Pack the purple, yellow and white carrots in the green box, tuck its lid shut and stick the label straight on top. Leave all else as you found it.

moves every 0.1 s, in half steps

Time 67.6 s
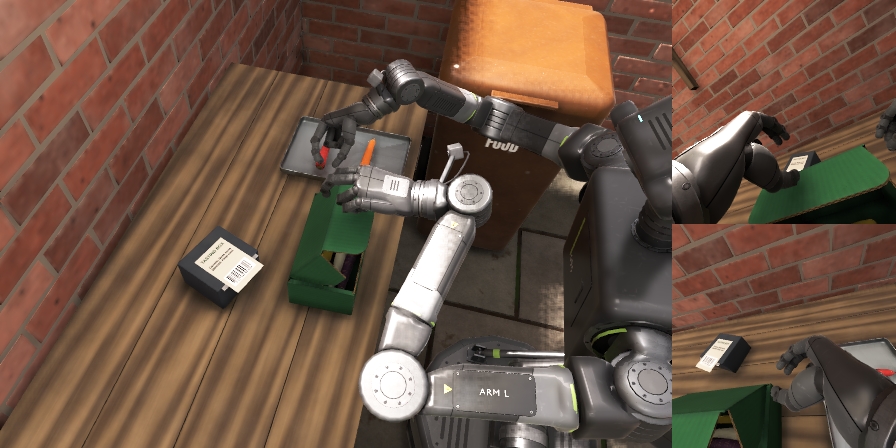C553 R500698439472564428413515548025t515527625i524567625m506567625r490540566l478539560e601704480 L507674394440576524577563491048t515485625i524422625m506422625r490460566l478461560e525680312

R427506462496476474500 L520496526485498506500
R435510441496478474500 L520496523487498505500
R445518423496480477500 L516498519489498504500
R454522406495482480500 L512496512492498502500
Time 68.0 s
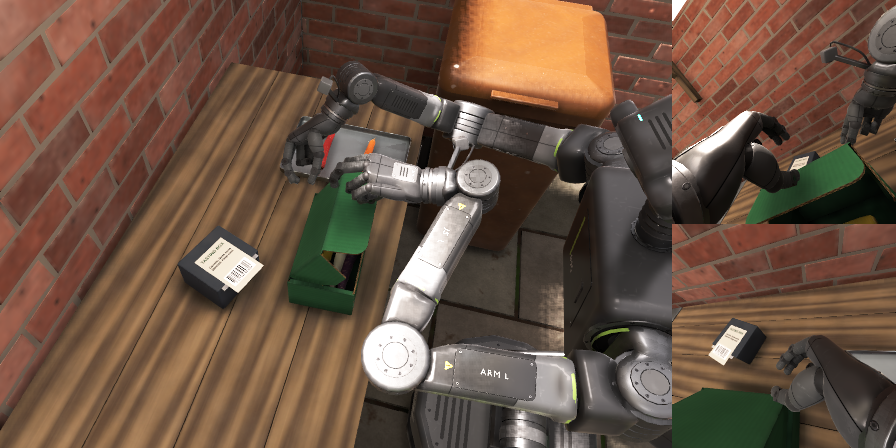C553 R486701426499564423411535530025t515527625i524567625m506567625r490540566l478539560e581698469 L510674399436576514574565486048t515485625i524422625m506422625r490460566l478461560e526676320

R459522399494484482500 L507496508494498501500
R464520403494486485500
R470518413495486487500
R479514441497490490500
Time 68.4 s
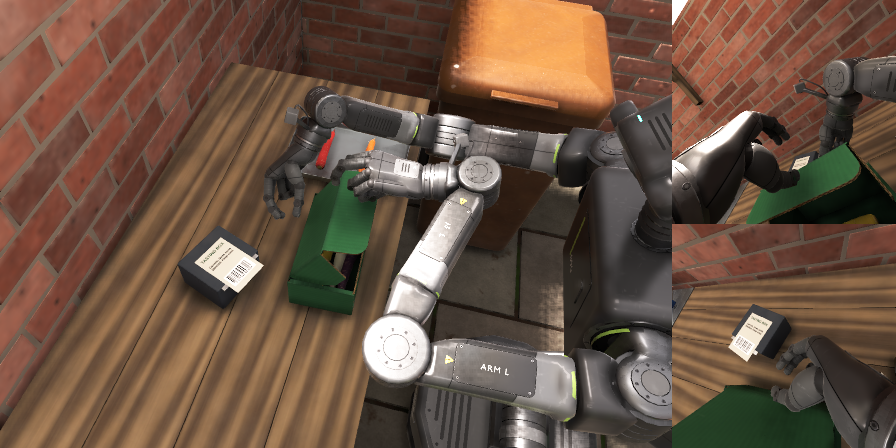C553 R479706407514560421413545519025t515527625i524567625m506567625r490540566l478539560e568695455 L511674400436576512574565485048t515485625i524422625m506422625r490460566l478461560e526675322

R487506461497494495500
R494502482
R500498493500500500500
hold
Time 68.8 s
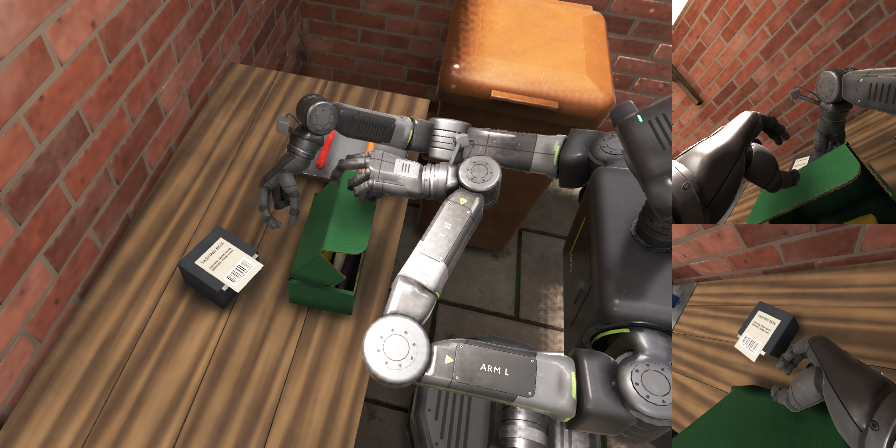C553 R478706404517559421413547517025t515527625i524567625m506567625r490540566l478539560e565694451 L511674400436576513574565485048t515485625i524422625m506422625r490460566l478461560e526675322

hold
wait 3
R501498502
hold
hold
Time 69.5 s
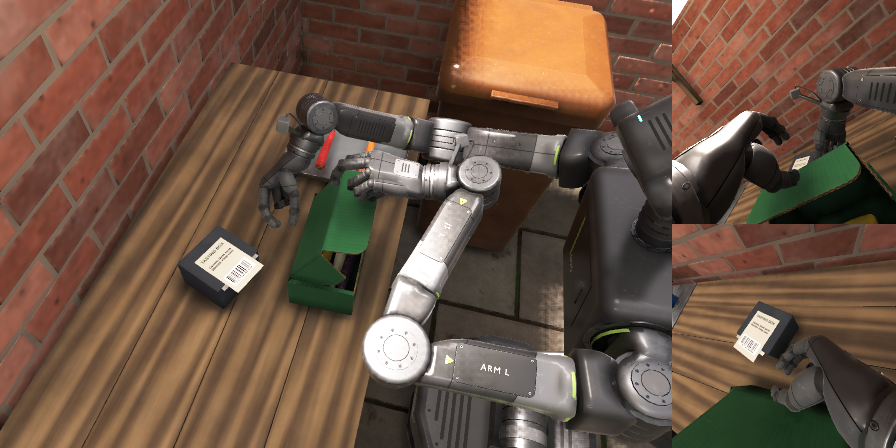C553 R478707404516559421413547517025t515527625i524567625m506567625r490540566l478539560e565694451 L511674400436576513574565485048t515485625i524422625m506422625r490460566l478461560e526675322

hold
R502502496t500503500i500497500m500498500 L503502498
R505510497t500506500i500495500m500496500 L503506498
R510522497500502500500i500495500m500496500 L505512497501502502500
R512532497t500505500i500494500m500496500 L507518496502502503500
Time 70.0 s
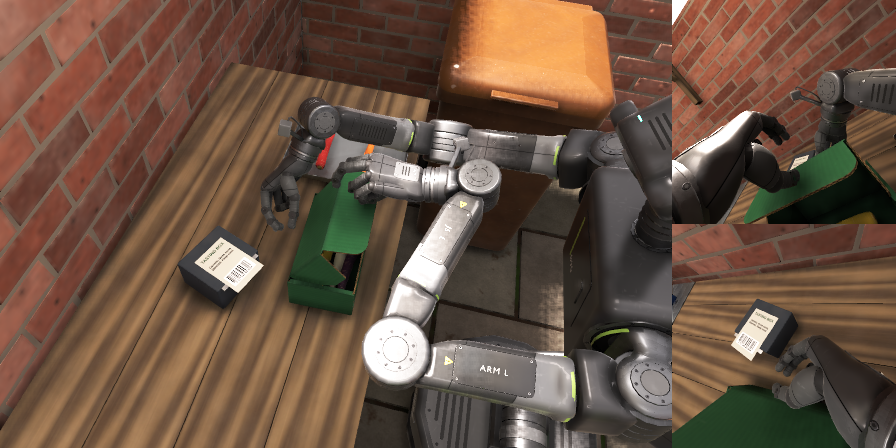C553 R479710404516559421413547518016t515532625i524562626m506563625r490540566l478539560e566696451 L511676399435575513574566485048t515485625i524422625m506422625r490460566l478461560e526676322

R514538496t500505500i500494500m500496500 L510524494501502506500
R516536495t500505500i500494500m500496500 L513528495501502509500
R516530495t500505500i500494500m500496500 L515532494503500512500
R518520494t500505500i500494500m500495500 L514536496504500514500e500516496
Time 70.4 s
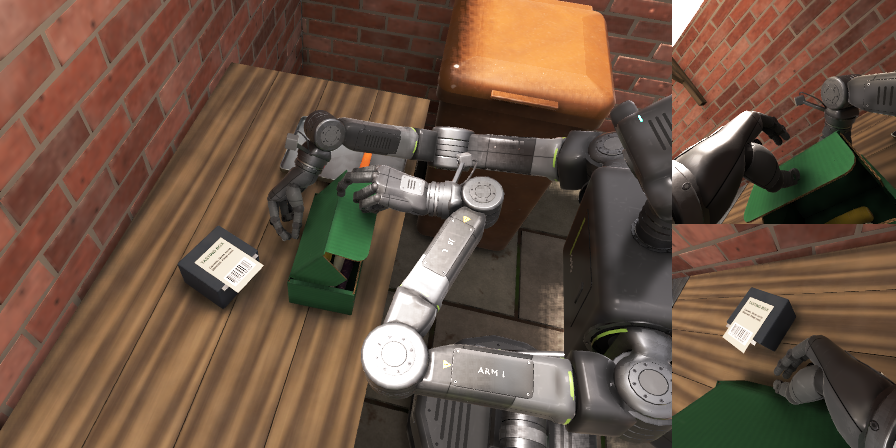C553 R482717404516559421414547518004t515537625i524555626m506558625r490540566l478539560e569701453 L514682399431570515569571486047t515483625i524422625m506422625r490460566l478461560e526680320

R516510495t500505500i500494500m500495500e510510513 L511536496504500514500
R514504496t500505499m500495500 L510538497502500515500
R511500498t500504500m500495500 L505538497503500512500
R508500498t500503499i499498499m500499500 L502538499502500511500
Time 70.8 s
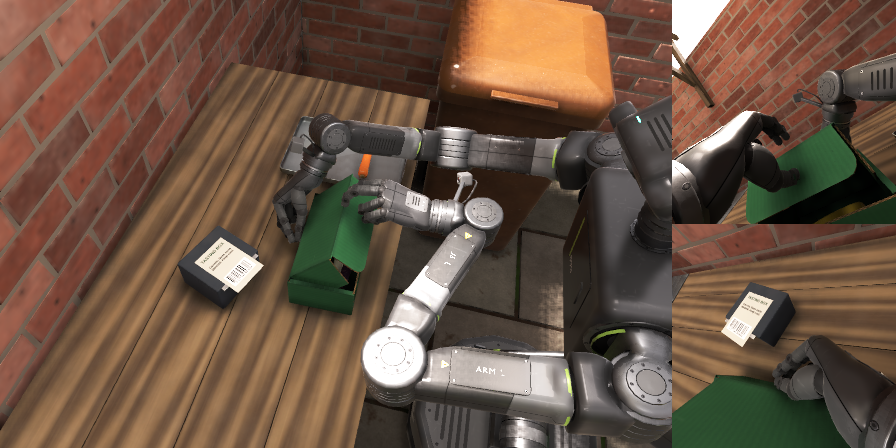C553 R484718403516559421414547518000t516542625i524552626m506553625r490540566l478539560e571703455 L515690399424563516562577487046t515483625i524422625m506422625r490460566l478461560e526683320

Rt500508498i499495498m500498499r500500498l501500498 L496536500501500506500t499502500
Rt500504499i499497499m500500499r500500497l501500497 L493536500500500504500e503514494
Rt500504499i499497499m500499499r500500497 L490536499500500500500
Rr500500497l500500498 L490532499500500496500t500503500
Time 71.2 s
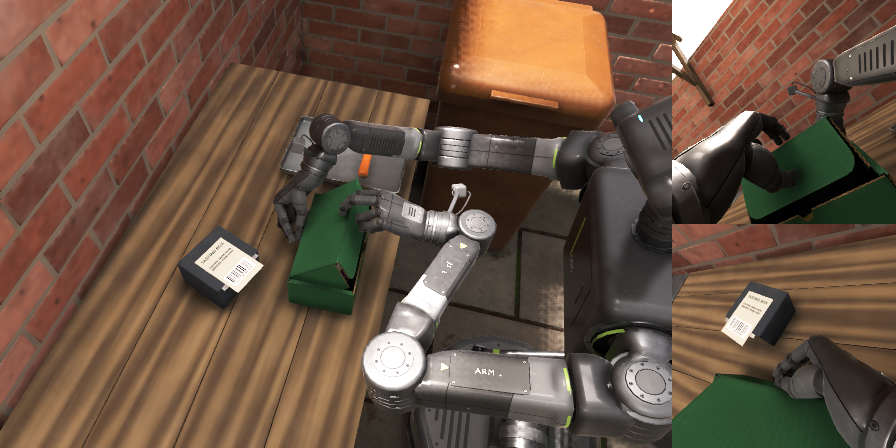C553 R484718403516559421414547518000t515544624i524552626m506553625r490540563l479539557e572703455 L514697399423562517560579487047t515484624i524422625m506422625r490460566l478461560e527687319

Rl500501498 L493532500499500491500
Rr500501498 L495528499498498489500
L497524499497500488500
Rr500501499 L500518500497500488500
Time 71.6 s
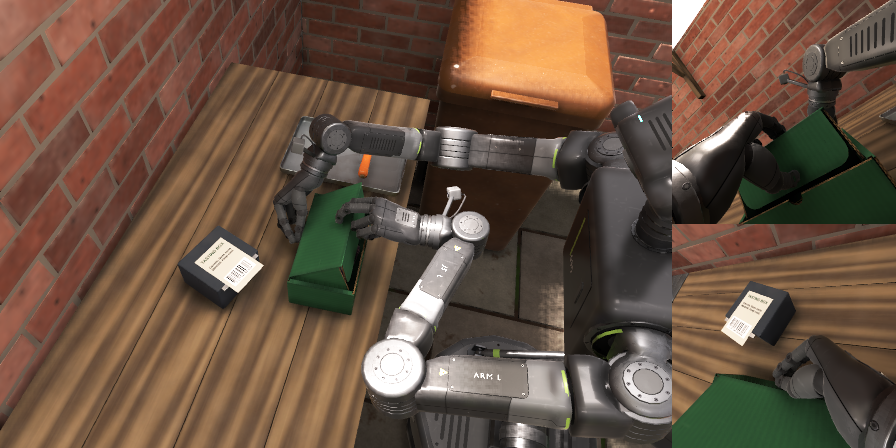C553 R484719403516559421414547518000t515544624i524552626m506553625r490541561l479540555e572703455 L513703399429568515567573486049t515486624i524421625m506421625r490460566l478461560e528690318

L499514498498500492500t501500500m500501500
L499508498500500496500i500501500
Lt501496500i500502500m500502500
L502500499499500498500t500491499i500504499m500504499r500500497l501500498
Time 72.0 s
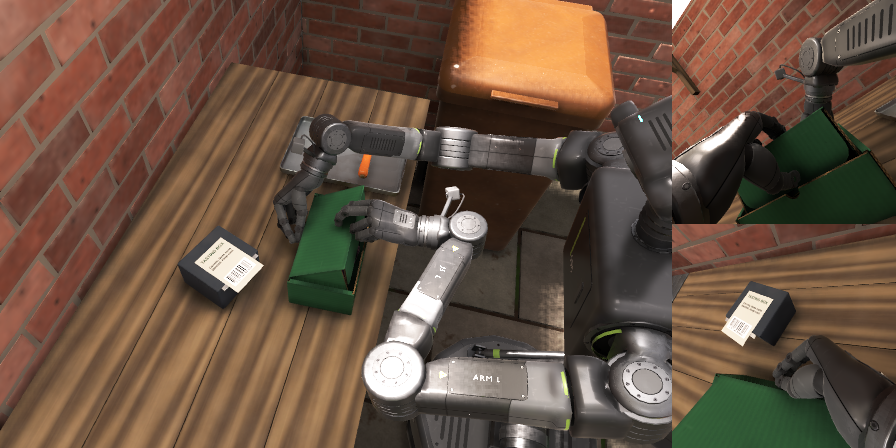C553 R484718403516559421414547518000t515544624i524552626m506553625r490541561l479540555e572703455 L513704399431571515569571486049t515486624i524422625m506422625r490460566l478461560e528692318

hold
Lr500500497l501500497
Lt500494500r500500497
Lr500500497l500500498
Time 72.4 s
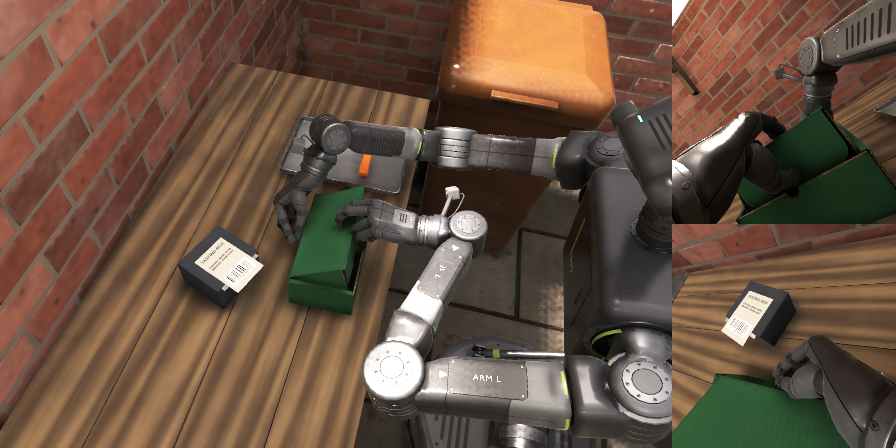C553 R484718403516559421414547518000t515544624i524552626m506553625r490541561l479540555e572703455 L513705399431571514569570485047t515483624i524422625m506422625r491460563l479461557e528692318

Lt500496500i500502500m500502500l500500498
L501498497502502499500t500498500i500501500m500501500r500500501l500500499
L502498496503502494500t500501500i500499500m500499500l500500501
L506498494505506488500i500499500m500499500e496498486
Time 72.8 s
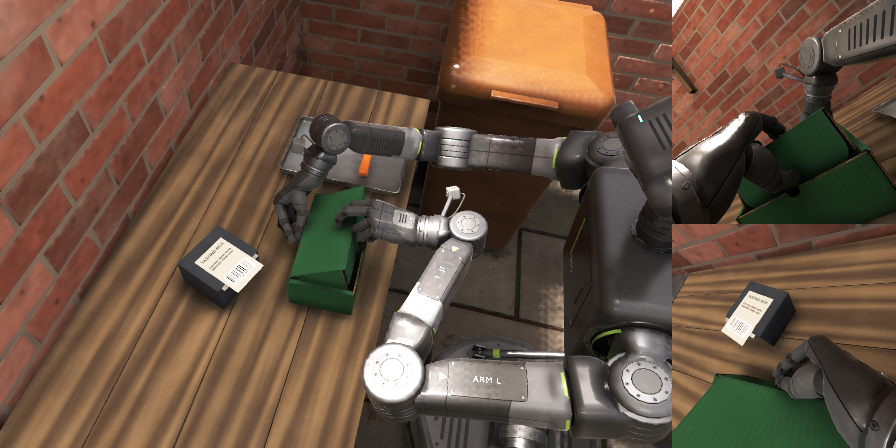C553 R484718403516559421414547518000t515544624i524552626m506553625r490541561l479540555e572703455 L513705399433573516571569486049t515485624i524421625m506421625r491460562l479461556e528692317

L508498493506508483500t500502500i500498500m500498500
L508498490509510476500
L508498490511510471500
L509502492511512471500
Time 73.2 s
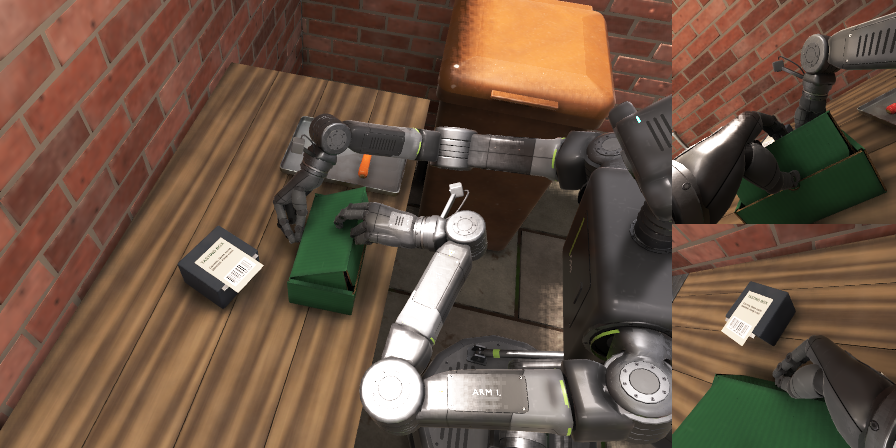C553 R484718403516559421414547518000t515544624i524552626m506553625r490541561l479540555e572703455 L515705398448582525581556484054t515486624i524418625m507417625r491460563l479460556e528693312

L509504492509512469500m500503500
L509508492509510469500i499502500
L510512494511508468500i499503500m499504500e506514471
L510518494510506473500i500501500m499505500
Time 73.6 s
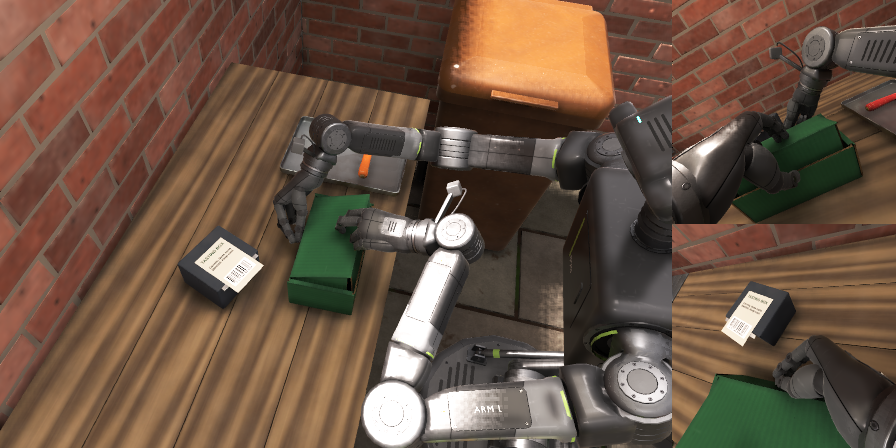C553 R484718403516559421414547518000t515544624i524552626m506553625r490541561l479540555e572703455 L518707397468589534590539482053t515486624i523420625m506416626r491460563l479460556e528696306

L510520494510506478500m499506499
L509522495507504484500
L508524498506504490500m500507499
L504520500
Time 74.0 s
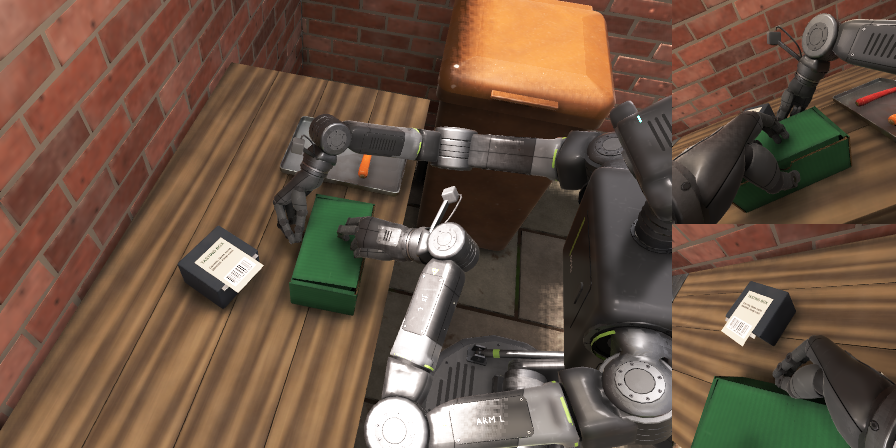C553 R484719403516559421414547518000t515544624i524552626m506553625r490541561l479540555e572703455 L519711396478589539593532481052t515486624i524420625m506419625r491460563l479460556e530700301

L503516498501500497500
L502510499m500504499
L502508499
hold
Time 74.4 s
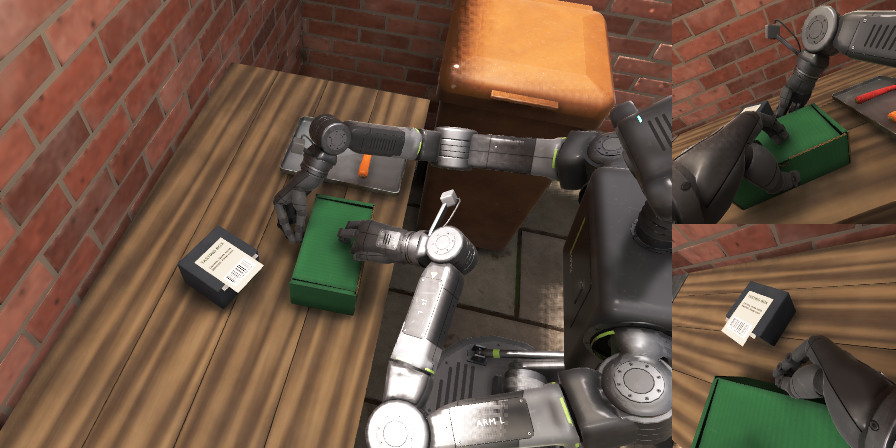C553 R484718403516559421414547518000t515544624i524552626m506553625r490541561l479540555e572703455 L519713396478589539593531481051t515486624i524420625m507421624r491460563l479460556e531702300

hold
R501490502 L502494499500500500500t500499500i500502500m499503500r499500503l500500503
R499482505502500503500t500500499i500499499m500501500 L503486498t500495500i500505500m500505501
R498468513502500508500t500492500i501508501m500507500r500500502l500500502 L504468495499502503500m500504501
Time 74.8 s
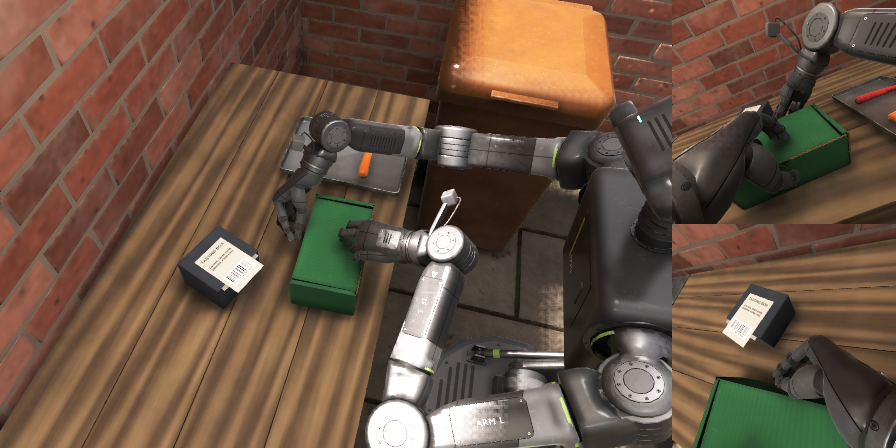C553 R484717404515559421413546518000t515543624i524552626m506553625r490541561l479540555e571703455 L519712396478589539593531481048t515485624i524421625m506423624r490460565l479461559e530701300

R498458520503500510500t500486500i500512500m500511500r500499505 L503452494500502504500t500499500i500500501m500499501
R508450530506500515500t500486500i499510499m500511500 L497442488501502509500t500495499i499502500m500502499e488466495
R521450539508500521500t500491500i499508499l500500502 L489440481500504512500t500499500i500502500m500501500e488462484
R540454548509500527500 L470444469499504517500t500496500m500503500e492464458
